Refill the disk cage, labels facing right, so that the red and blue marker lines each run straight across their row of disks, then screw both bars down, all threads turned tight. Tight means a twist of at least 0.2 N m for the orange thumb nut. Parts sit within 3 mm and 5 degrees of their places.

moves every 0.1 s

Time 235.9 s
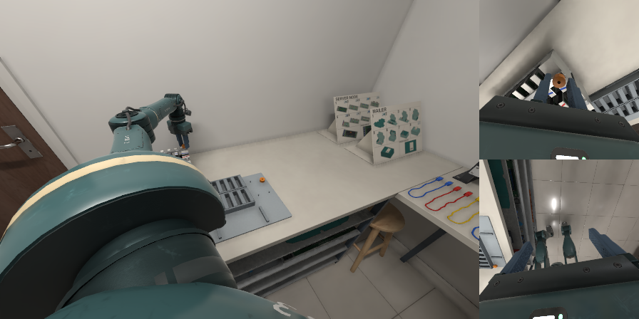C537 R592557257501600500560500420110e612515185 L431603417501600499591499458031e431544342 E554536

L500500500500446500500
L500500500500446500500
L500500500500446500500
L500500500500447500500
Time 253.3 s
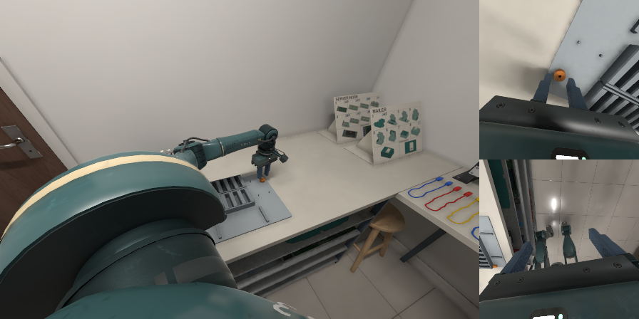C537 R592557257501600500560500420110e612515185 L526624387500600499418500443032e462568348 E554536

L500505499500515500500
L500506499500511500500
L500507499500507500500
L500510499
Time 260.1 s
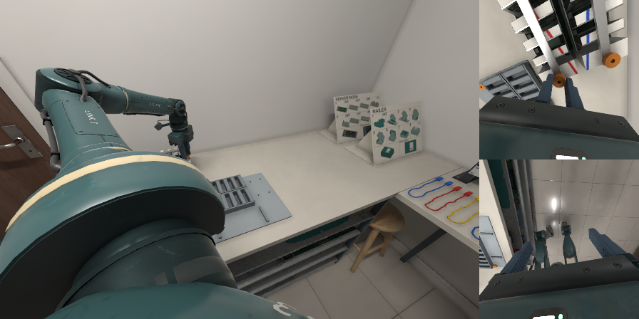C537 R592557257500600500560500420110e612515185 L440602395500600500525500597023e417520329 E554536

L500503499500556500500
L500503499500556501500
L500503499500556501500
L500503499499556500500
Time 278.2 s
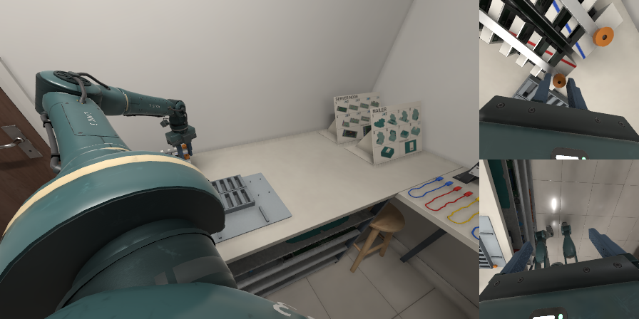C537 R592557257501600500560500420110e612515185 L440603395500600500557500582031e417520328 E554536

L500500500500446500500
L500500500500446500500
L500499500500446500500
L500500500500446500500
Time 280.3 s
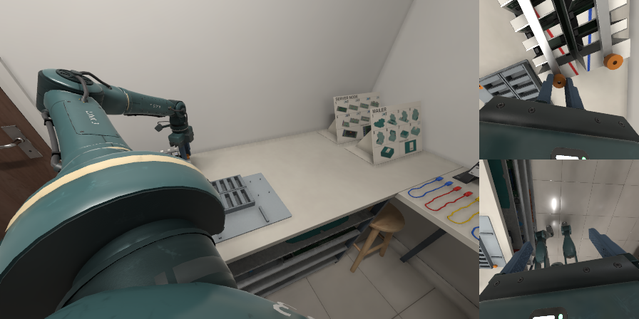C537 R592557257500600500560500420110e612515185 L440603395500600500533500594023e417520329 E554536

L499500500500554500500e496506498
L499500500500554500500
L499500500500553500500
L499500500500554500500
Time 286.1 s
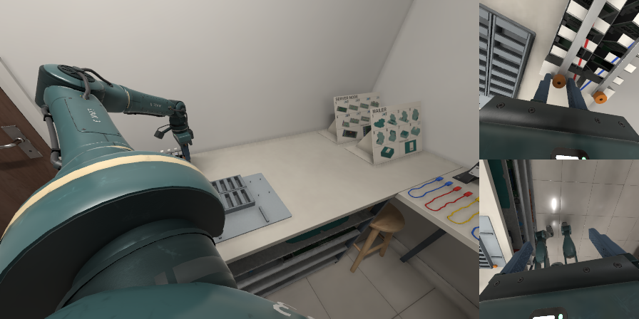C537 R592557257501600500560500420110e612515185 L440603395500600500445500583031e419518329 E554536

L500500500500500500469
hold
hold
hold
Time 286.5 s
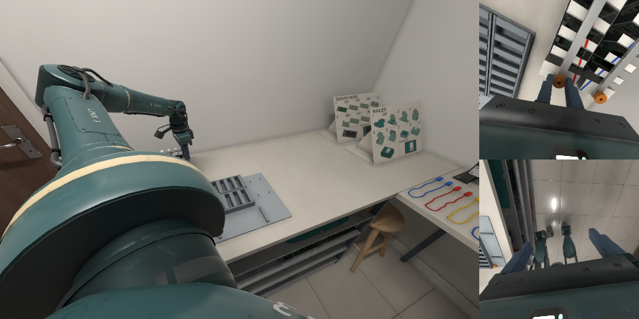C537 R592557257501600500560500420110e612515185 L440603395500600500445500583024e419518329 E554536

L500500500500504500500
L500500500500522500500
L500500500500540500500
L500500500500549500500
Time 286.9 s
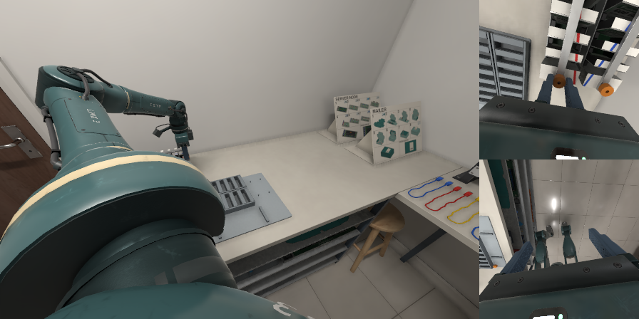C537 R592557257501600500560500420110e612515185 L440603395500600500464500593023e418519329 E554536

L500500500500551500500
L500500500500551500500e496507499
L500500500500552500500
L500500500500552500500
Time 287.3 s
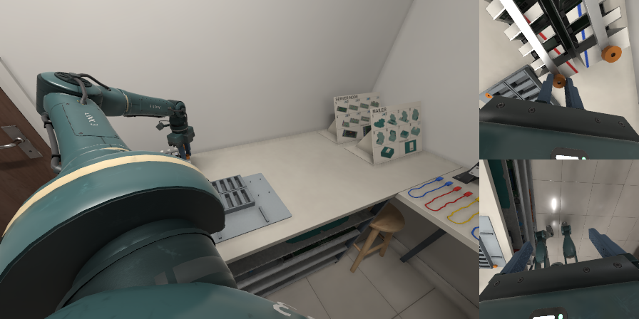C537 R592557257501600500560500420110e612515185 L440603395500600500538500592023e417521328 E554536

L500500500500552500500
L500500499500552500500
L500500499500551500500
L500500499500551500500
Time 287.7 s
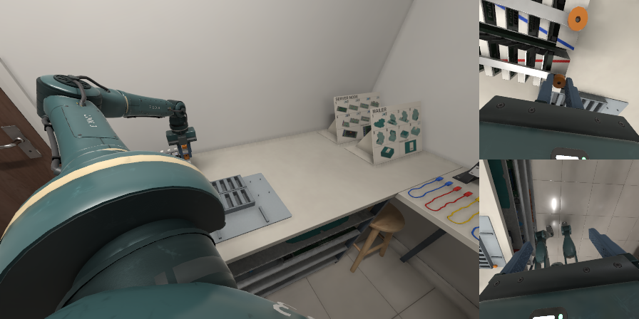C537 R592557257501600500560500420110e612515185 L440603395500600500592500539023e416522328 E554536

L500500499500551500500
L500500499500552500500e497506499
L499500499500551500500
L499500499500551500500
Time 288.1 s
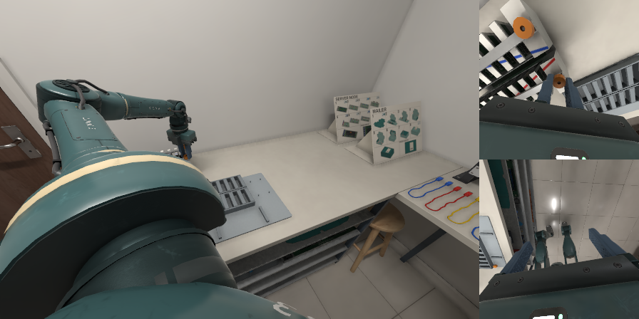C537 R592557257501600500560500420110e612515185 L440603395500600500589499455023e415524328 E554536

L499500499500551500500
L499500499500552500500
L499500499500551500500
L499500499500551500500
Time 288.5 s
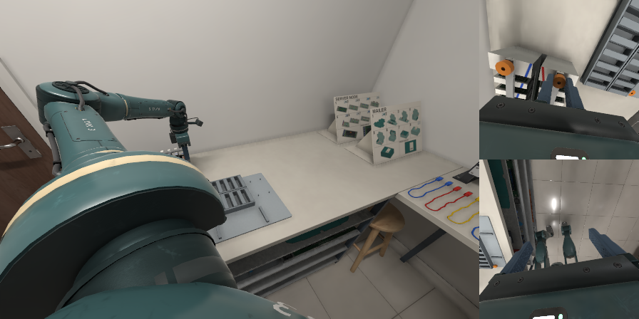C537 R592557257500600500560500420110e612515185 L440603395500600500533499406023e415525328 E554536

L499500499500551500500
L499500500500551500500e498505499
L499500500500552500500
L499500500500551500500
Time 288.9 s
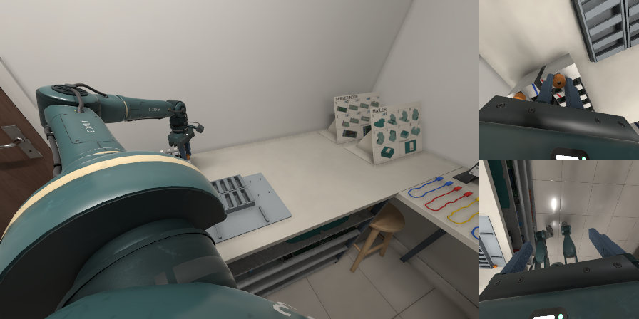C537 R592557257500600500560500420110e612515185 L440603395500600499459500409023e414526328 E554536

L499500500500548500500
L499500500500530500500
L499500500500512500500
hold
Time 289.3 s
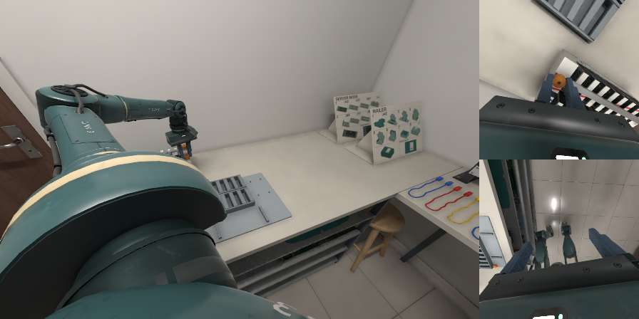C537 R592557257501600500560500420110e612515185 L440603395500600499423500436024e414527328 E554536

hold
L499500499500501500510
L499500499500501500508
hold
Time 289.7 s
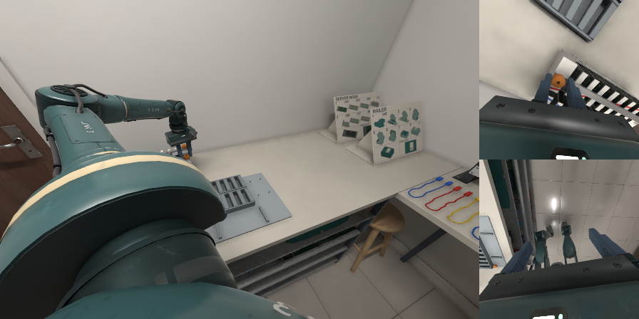C537 R592557257501600500560500420110e612515185 L440603395500600499422500437031e414526327 E554536

L501500500
L501499500
L501492500
L500485500
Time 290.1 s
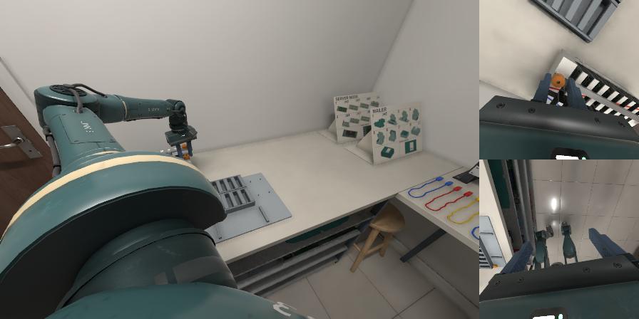C537 R592557257501600500560500420110e612515185 L440602395500600499422500437031e414526327 E554536

L500481500
L500482500
L500489500
hold
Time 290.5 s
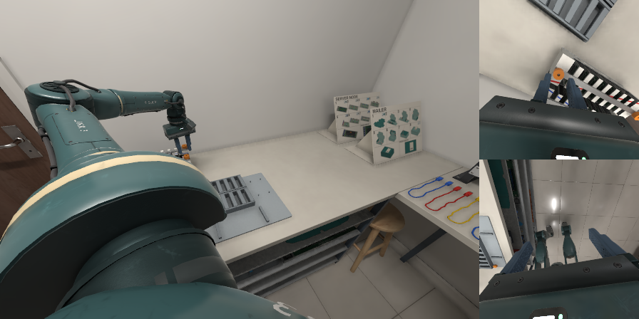C537 R592557257501600500560500420110e612515185 L440595395500600500422500437031e413525326 E554536

hold
hold
B496501500
B486504500
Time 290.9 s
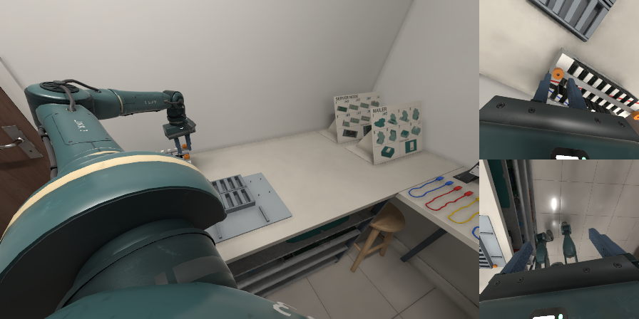C537 R592557257500600500560500420110e612514185 L440595395500600499422500437031e413525326 E554536

L499500500 B472507500
B459511500
B450513500
B444515499
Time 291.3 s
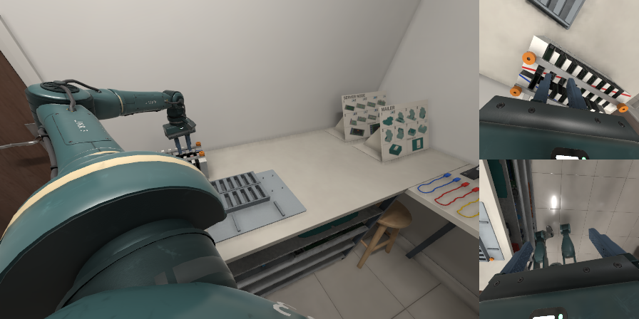C537 R592557257500600500560500420110e615515186 L440595395500600499422500437031e416525327 E554536

B444515499
B448514500
B457511500
B469508500
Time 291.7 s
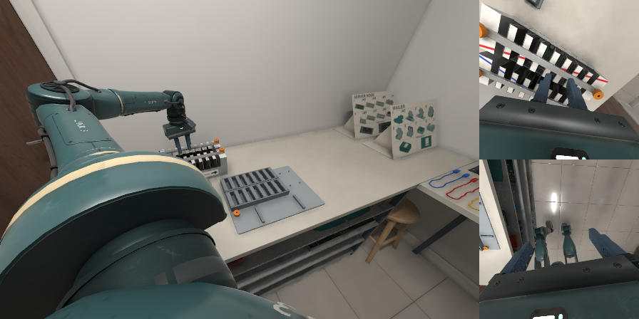C537 R593557257501600500560500420110e613515185 L440595395501600500422500437031e414525326 E554536

B483505500
hold
hold
hold
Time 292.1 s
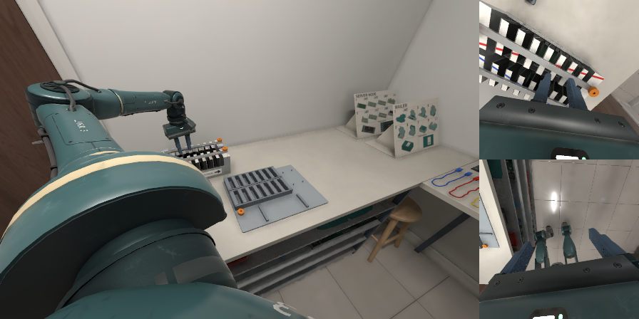C537 R592557257501600500560500420110e612514185 L440595395500600499422500437031e413525326 E554536

hold
hold
hold
hold
L506500495500501500500
